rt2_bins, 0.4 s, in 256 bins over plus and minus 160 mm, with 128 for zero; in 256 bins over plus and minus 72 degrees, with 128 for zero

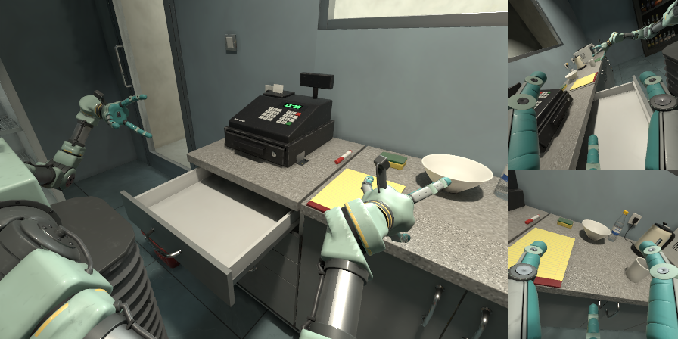R 609 -540 1041, 96 -10 -26, -15 -97 -17, 142, tips 0 -82 147, 71 41 147, -71 41 147. L 456 287 1098, 23 -97 -7, -97 -23 5, 142, tips 0 82 147, 71 -41 147, -71 -41 147. Camera 68 -603 1372, 65 58 -48, 66 -75 -3

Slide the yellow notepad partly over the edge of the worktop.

0 193 156 104 150 123 120 0 128 128 128 128 128 128 128 128 128 129 128 128 128 128 128 0 128 128 128 128 128 128 128 128 128
